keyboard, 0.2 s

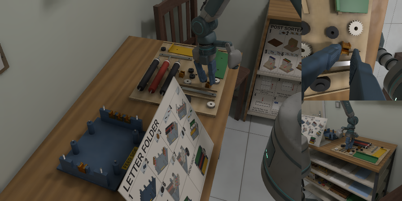R 229 766 1008, 18 98 -12, 80 -22 -57, 24. Base. Camera 816, -2 65 76, 100 3 0

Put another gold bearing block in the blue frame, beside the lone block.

> f6 s1 k2 l2
